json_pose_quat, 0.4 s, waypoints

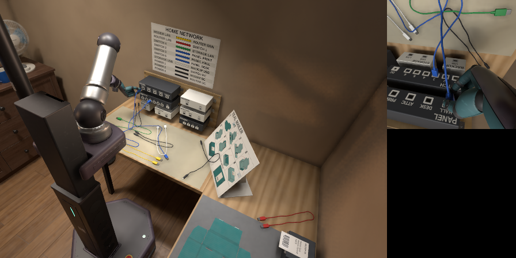R 607 199 216, 82 -57 -6, 0 11 -99, 0, tips 16 36 125, 16 57 126, 7 45 63, -10 43 56, -22 41 51. Base. Camera -411 -650 997, 71 29 -64, 45 -89 9
{"arm": {"position": [0.607, 0.199, 0.216], "rotation": [0.345, -0.307, 0.660, -0.593], "gripper": 0.000, "thumb": [0.016, 0.036, 0.125], "index": [0.016, 0.057, 0.126], "middle": [0.007, 0.045, 0.063], "ring": [-0.010, 0.043, 0.056], "little": [-0.022, 0.041, 0.051]}, "base": [0.000, 0.000, 0.000]}

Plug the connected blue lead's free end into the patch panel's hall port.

{"arm": {"position": [0.614, 0.199, 0.217], "rotation": [0.346, -0.305, 0.663, -0.589], "thumb": [0.018, 0.064, 0.112], "index": [0.021, 0.029, 0.112], "middle": [0.007, 0.045, 0.064], "little": [-0.021, 0.041, 0.051]}}
